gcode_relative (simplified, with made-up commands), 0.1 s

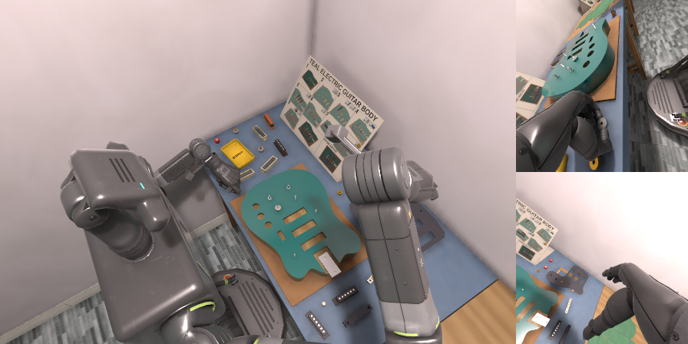R 445 -181 1340, 0 0 -100, 100 0 0, 96, tips 15 -12 123, 21 106 124, 4 106 125, -13 107 122, -28 104 102. L 263 314 817, 0 0 -100, -49 87 0, 8, tips 18 -29 107, 18 -61 108, 6 -43 74, -10 -40 66, -21 -39 60. Base. Camera 126 -319 1890, 21 50 -84, 86 -51 -9

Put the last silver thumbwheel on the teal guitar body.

T2 G91 G1 X0.0 Y0.0 Z0.0 A0.0 B0.0 C0.0 S0.0
T2 M100 (thumb) -0.1 -3.2 -0.9
T2 M100 (index) 0.3 2.9 -1.3
T2 M100 (middle) 0.0 0.8 -1.8
T2 M100 (ring) 0.0 0.0 -1.8
T2 M100 (little) 0.4 0.0 -1.6
